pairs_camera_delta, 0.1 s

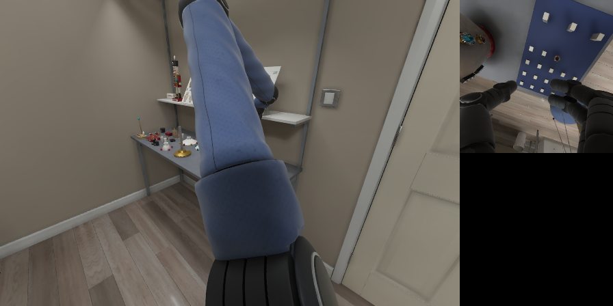R 83 27 933, -18 93 31, 86 30 -41, 58, tips 0 -49 176, 15 32 161, -15 32 161. Base. Head -72 22. Camera 1285, 0 -92 -39

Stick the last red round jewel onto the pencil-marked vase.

position x=+25 y=+59 z=+19 rotation rx=-1.1 ry=+12.6 rz=-5.6 grip=-18 thumb thumb_x=+0 thumb_y=+12 thumb_z=-15 index index_x=+0 index_y=-7 index_z=-2 middle middle_x=+0 middle_y=-7 middle_z=-1 | base forward=+0 left=+0 turn_left=+0.0 | head pan=+0.1 tilt=+0.0
